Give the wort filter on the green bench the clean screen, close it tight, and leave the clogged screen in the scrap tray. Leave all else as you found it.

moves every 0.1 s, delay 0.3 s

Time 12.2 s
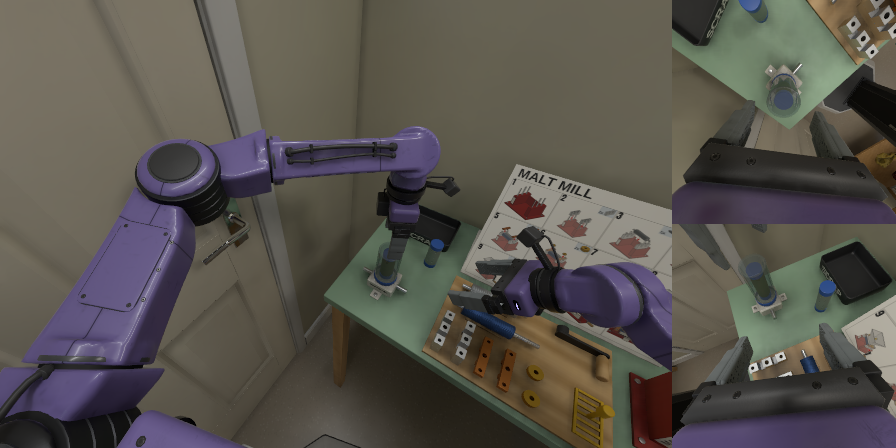C546 R566621324453571553575500567094e633584222 L532617346500600500492500400078e452557320

L500522500e500513502
Le499507501
hold
hold
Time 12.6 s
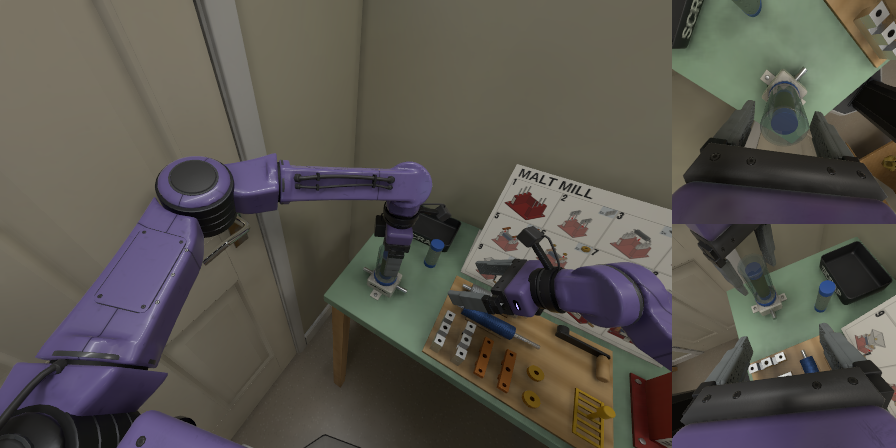C546 R566621324453571553575500567094e633584221 L532634346500600500490500401078e453566321

hold
L500500500500500500460
L500500500500500500460
L500500500500500500460
L500500501500500500490
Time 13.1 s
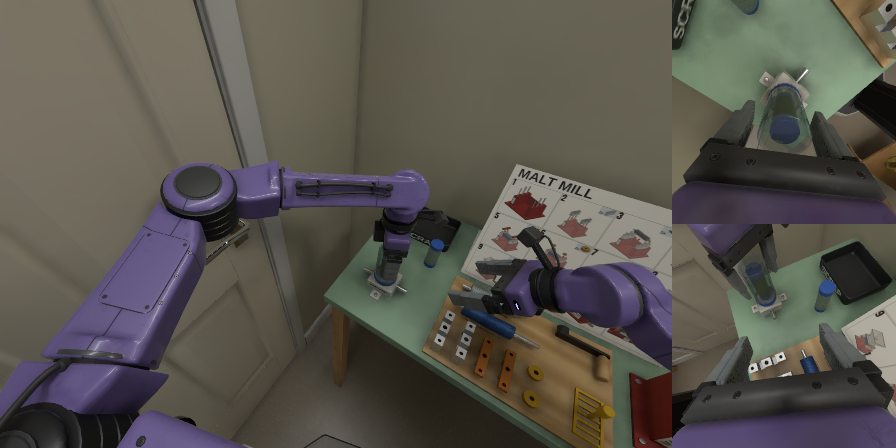C546 R566621324453571553575500567094e633584222 L532635346500600500489500401078e453566321

L500500501500488500490
L500500500500467500490
L500500500500446500500e503487497
L500500500501435500500
